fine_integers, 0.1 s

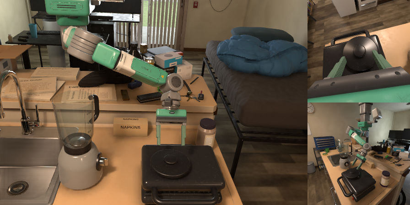R 427 -466 203, 0 -66 -76, -100 1 0, 79. Base. Camera 296 -1264 801, 6 88 -48, 100 -4 5
42663,-46615,20300,17975,-18133,6719,7907,0,0,0

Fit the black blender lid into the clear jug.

42581,-47530,19501,17973,-18139,6719,7607,1,-6,0
